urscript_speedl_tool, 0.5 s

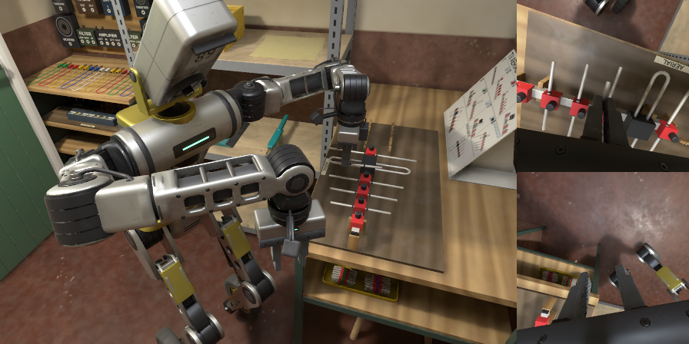R 29 536 421, 0 100 0, -98 0 -18, 35. L 202 579 775, 0 100 0, 26 0 96, 4. Base. Camera 1547, -3 61 79, 100 5 0

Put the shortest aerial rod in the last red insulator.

speedl(in_tool([0.000, 0.000, 0.000, 0.00, 0.00, 0.00]), a=5) # right
rq_move(175) # right
speedl(in_tool([0.103, -0.215, 0.012, 0.00, 0.00, 0.11]), a=5) # left
rq_move(254) # left
set_base([0.000, 0.000, 0.000])
